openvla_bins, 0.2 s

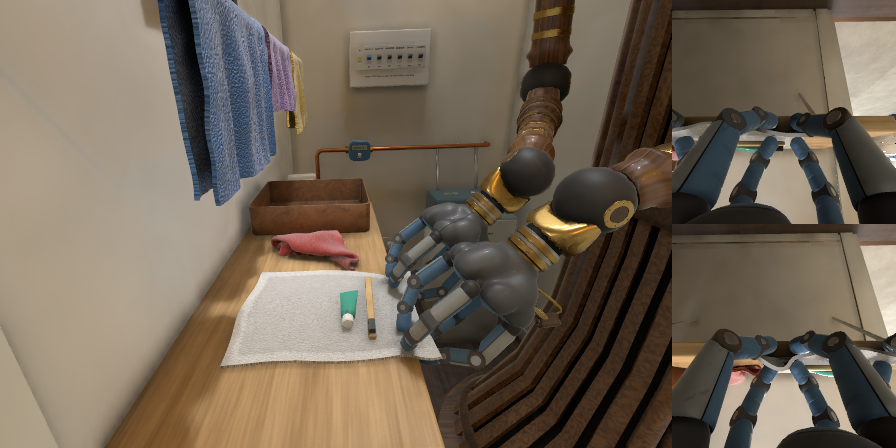R 124 107 636, -67 68 28, -53 -19 -82, 32, tips 0 -26 178, 24 0 178, 0 25 178, -24 1 178. L 120 165 488, -67 68 28, 51 71 -49, 30, tips 0 24 179, 25 0 179, 0 -26 180, -27 0 180. Base. Camera 1202, -3 -93 -36

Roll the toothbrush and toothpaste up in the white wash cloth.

129 127 128 128 128 128 35 128 131 128 124 128 128 128 125 128 133 128 128 129 128 128 128 128 128 31 128 127 127 127 128 127 128 129 127 129 128 127 128 128 128
